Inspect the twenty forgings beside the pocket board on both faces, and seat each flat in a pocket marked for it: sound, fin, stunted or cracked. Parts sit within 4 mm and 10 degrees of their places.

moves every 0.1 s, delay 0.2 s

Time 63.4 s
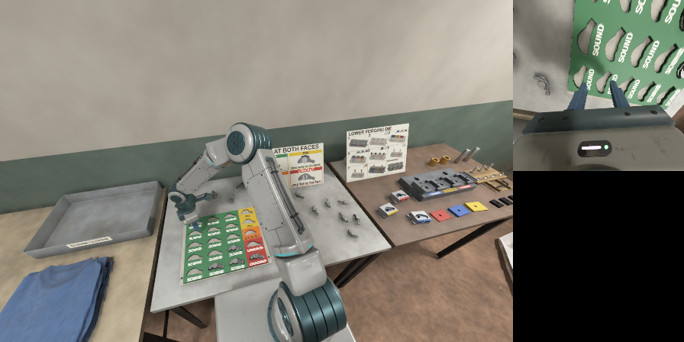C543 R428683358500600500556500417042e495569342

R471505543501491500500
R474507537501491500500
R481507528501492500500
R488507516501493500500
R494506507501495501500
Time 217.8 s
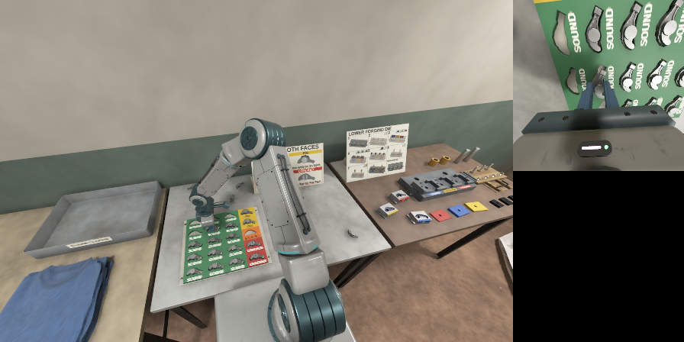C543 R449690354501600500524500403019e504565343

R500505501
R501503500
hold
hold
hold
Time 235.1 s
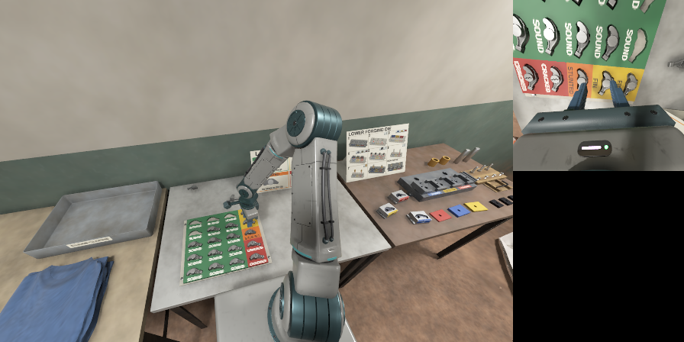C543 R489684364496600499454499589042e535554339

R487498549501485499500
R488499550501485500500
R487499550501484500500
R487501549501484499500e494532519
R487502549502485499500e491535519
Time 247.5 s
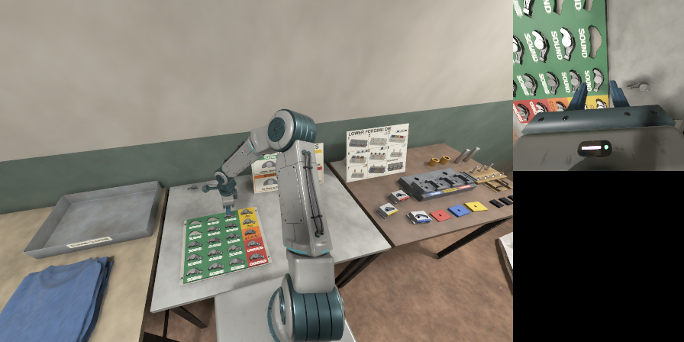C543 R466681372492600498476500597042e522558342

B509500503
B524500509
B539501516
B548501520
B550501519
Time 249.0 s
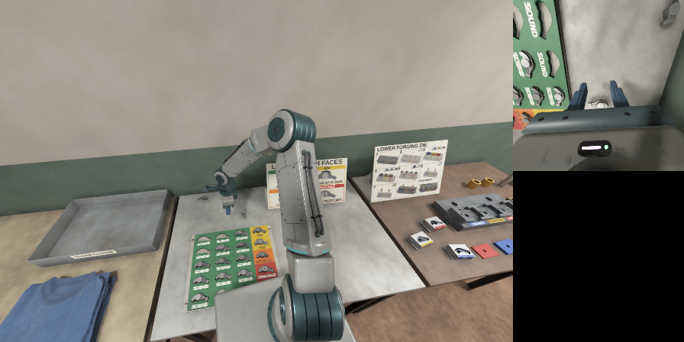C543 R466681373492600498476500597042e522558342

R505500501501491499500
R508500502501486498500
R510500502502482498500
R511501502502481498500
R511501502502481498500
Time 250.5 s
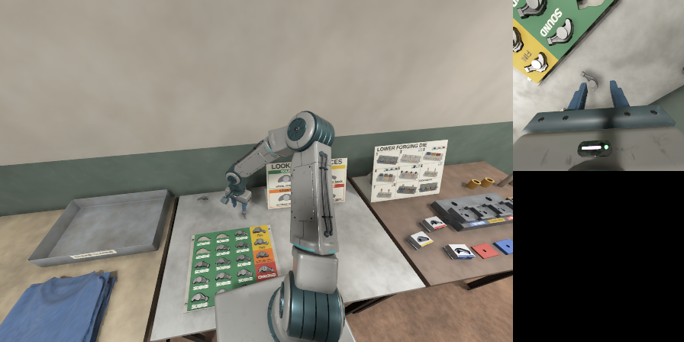C543 R481683376499600501408499538042e535562345

R507507502500484500500
R504508501500486499500
R502508500500490499500
R502506500500493500500
R501503500
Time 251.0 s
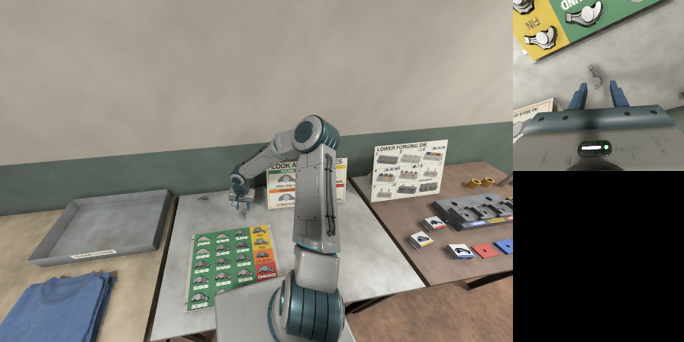C543 R484687377500600501401500511042e539566347

hold
hold
hold
R501506499500499499500
R501512499
R500514499
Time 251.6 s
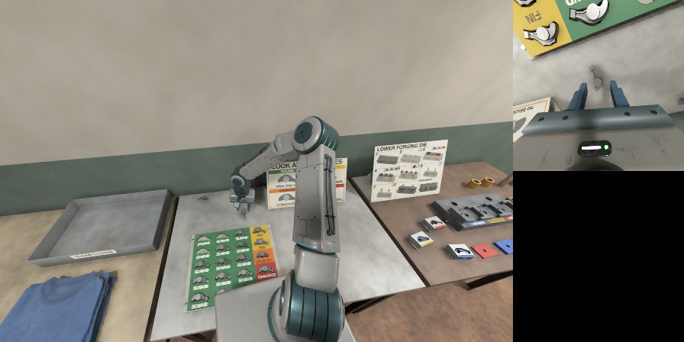C543 R485688377500600501400500507042e539567348

R499513499
R500511499499500500500
R500507500
R500503501
R500501500
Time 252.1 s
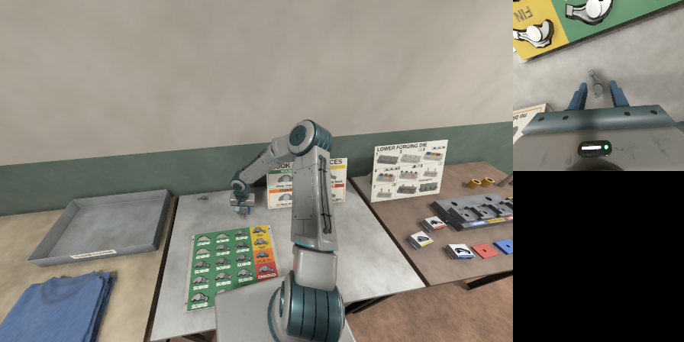C543 R485694377501600500400501507042e537571350

hold
hold
hold
R500500500500500500460
R500500500500500500460
R500500500500500500469
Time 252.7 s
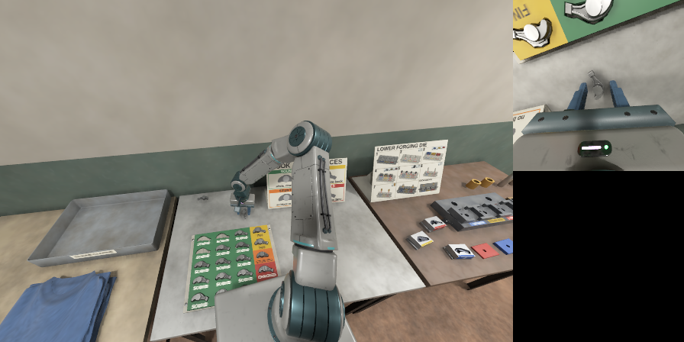C543 R485695377501600500400501506031e537571351

hold
R500496500e504499499
R500488500e506494496
R498481500500503500500e504488493
R494478499500509500500e499486492
R487482498500514500500e493488494
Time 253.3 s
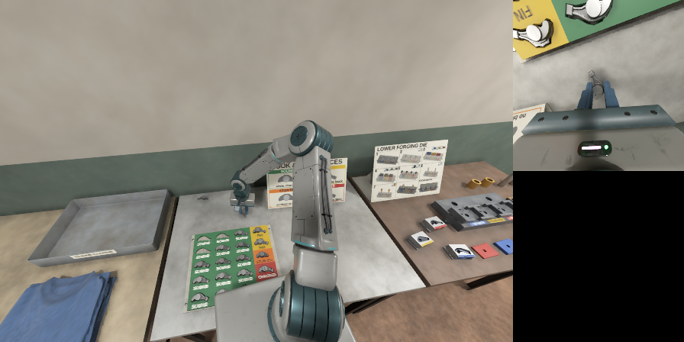C543 R485692377501600500400501507019e538569349

R480488497499517500500
R476493496499518501500
R473496495499518501500
R472499495500518500500
R471501496500518500500
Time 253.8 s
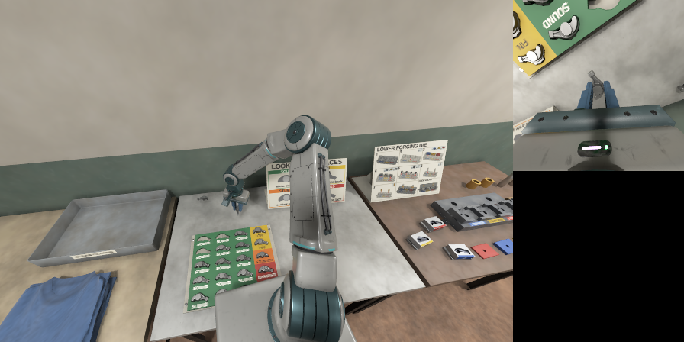C543 R475685375500600499406500535019e531565347

R471502496500518500500e476504501
R473504495501518500500
R474507495501518500500
R476510496501518500500
R482513497501516500500
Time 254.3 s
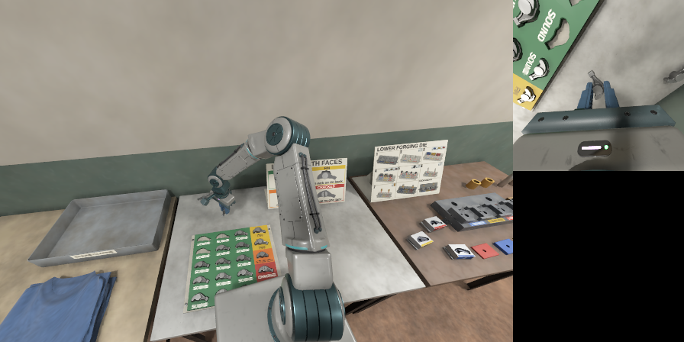C543 R460686372499600499424500565019e516566347

R489516498500513500500
R495516499500508500500
R499513500
R500507500e499506503
hold
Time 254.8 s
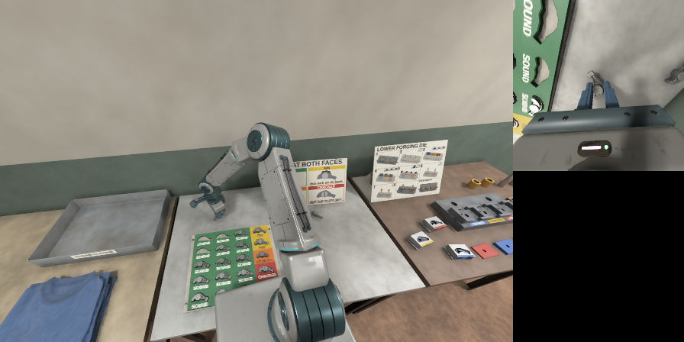C543 R453694371500600500441500581019e507571348

R501500500500501500500
hold
R500500500
R500500500500500500517
hold
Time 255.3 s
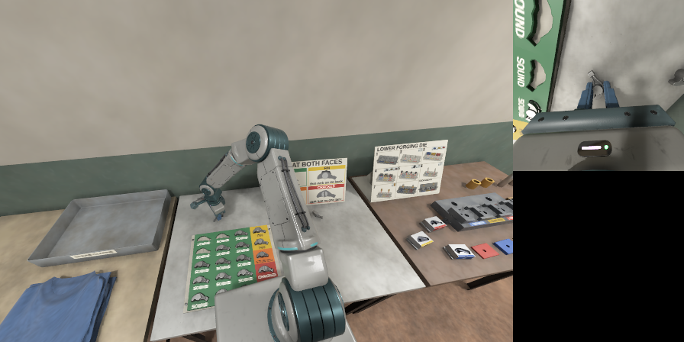C543 R453695371499600500441499581019e508571348

hold
hold
R500500500498500503500
R500500499494500508500
R501500499491500512500
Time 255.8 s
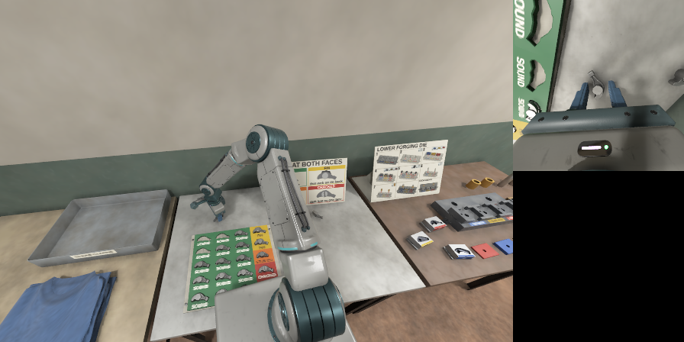C543 R453695371499600500441499581036e509572349

R501500500490500514500
R499500500489500515500
R499500500489500515500
R500500500489500515500
R500499500489500516500e545540510
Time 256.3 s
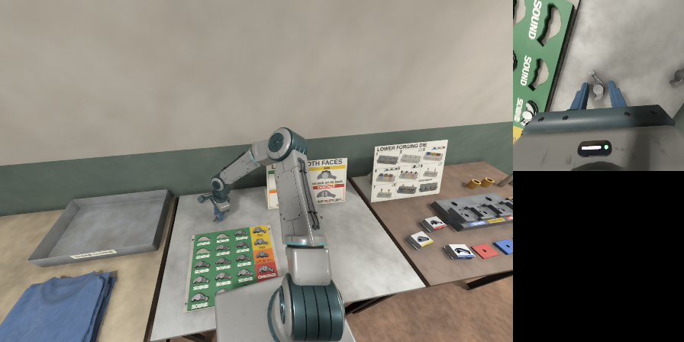C543 R453695371476596483441500581036e530583357

R500499500489500515500
R500500500489500515500
R499500499489500515500
R500500499489500515500
R500499500490500514500e524541497
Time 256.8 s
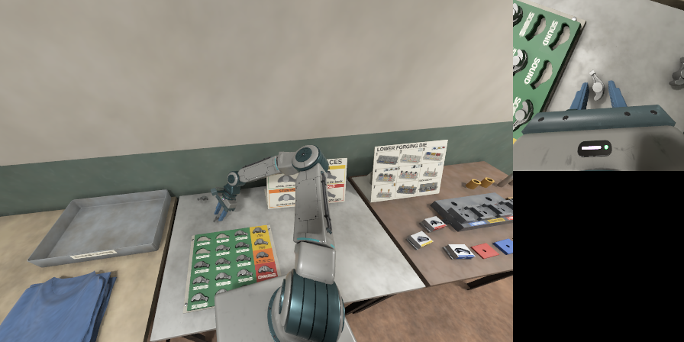C543 R453695371451580464441500581036e551604360

R499499500492500511500
R499500500495500508500
hold
hold
hold
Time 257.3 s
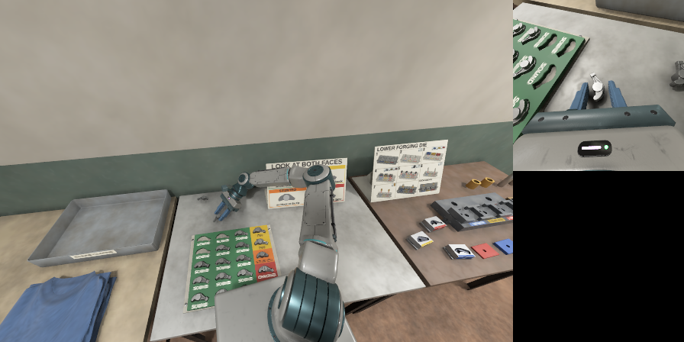C543 R453695371437562454441500581036e558619359

R500500500500500500482
hold
hold
hold
R500495499
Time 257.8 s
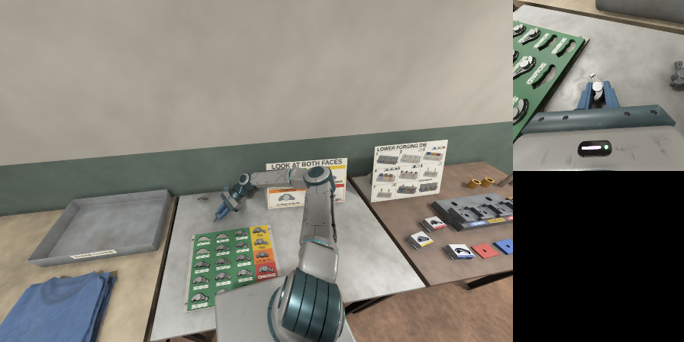C543 R453695371437562454441500581020e558619359

R500487499
R501483500503500497500e500482500
R502484501507500493500
R502488500511501489500
R503492499514501488500
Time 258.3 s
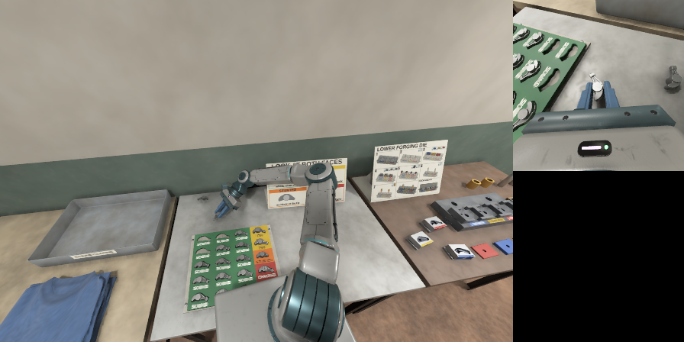C543 R453689371440568457441499581020e558611358

R504494498515501488500
R505495498515502488500
R505496498515502487500
R506496498515501487500e464450486
R506496498514501487500e460453482
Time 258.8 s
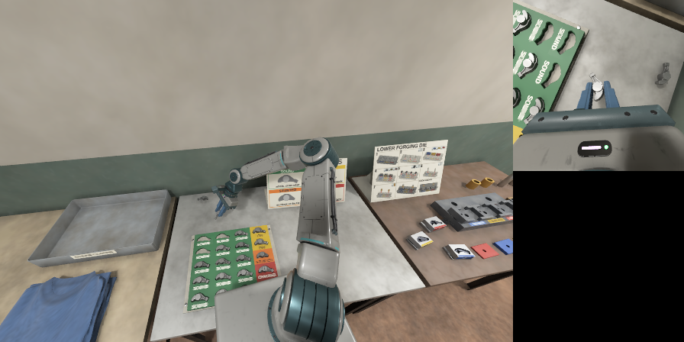C543 R455686370457588481442490581020e546582355

R507497498514501487500e454454478
R507497499514501486500e448457474
R508496499514501486500e446463471
R509496500514501486500
R509496501513500485500
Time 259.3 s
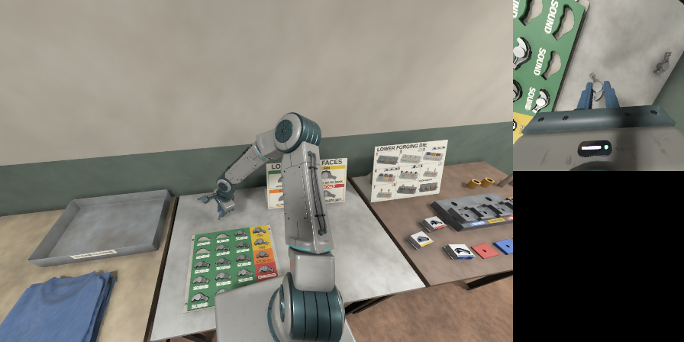C543 R459684369480598506440483578020e521559342

R508497501512500484500
R509497501512500484500
R509497501511500484500e462497479
R510498502511499483500e468502485
R510499504511499482500
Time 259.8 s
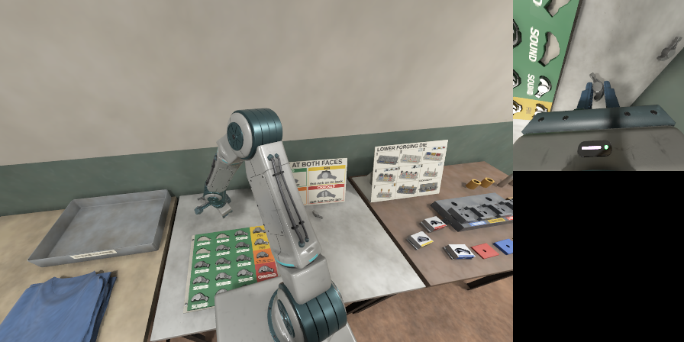C543 R463682370507595529435482574020e496551327

R509500503510499482500
R508500502510499482500
R508502502510500482500
R507503503509500483500
R507505503509499483500
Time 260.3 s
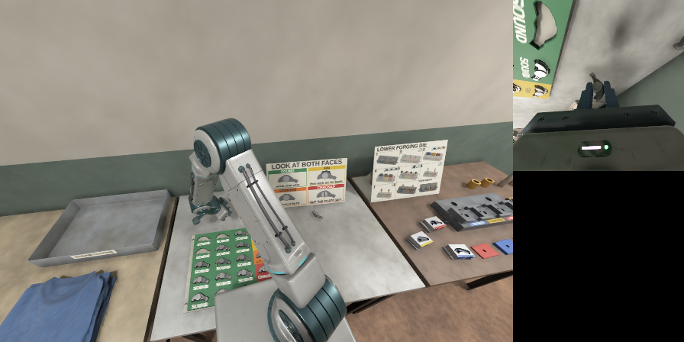C543 R467682371536581546430490571020e480556322

R507506503510499483500
R505508502511500483500
R501511500508500487500
R497513496504500493500
R494513492500500499500
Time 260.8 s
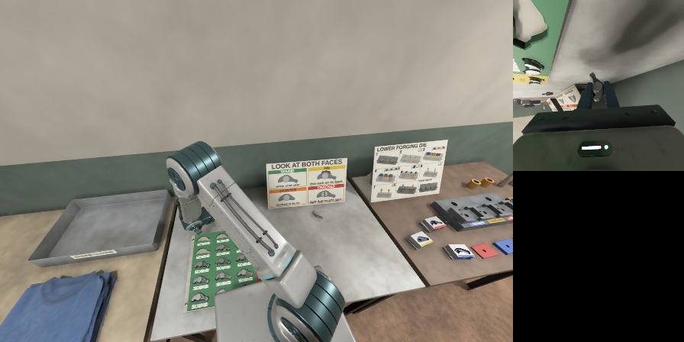C543 R470686372556558559428499570020e465570320

R490511489497500503500
R489511488494500506500
R489512488491500510500e512494509
R491512491488500512500
R493509494486500514500
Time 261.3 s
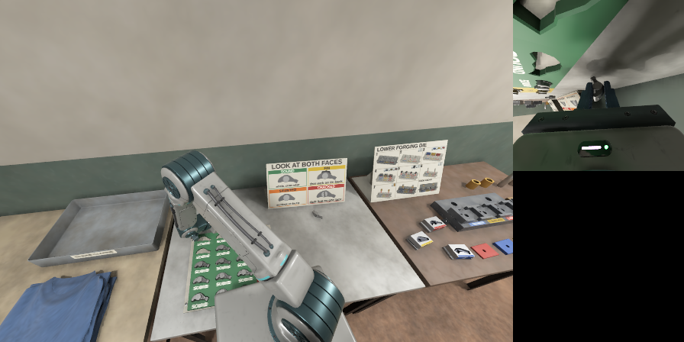C543 R465692367552566554428499570020e464572321

R495505496485500514500
R497502497485500514500
R499501498487500514500
R499501499489500512500
R500501499491500508500
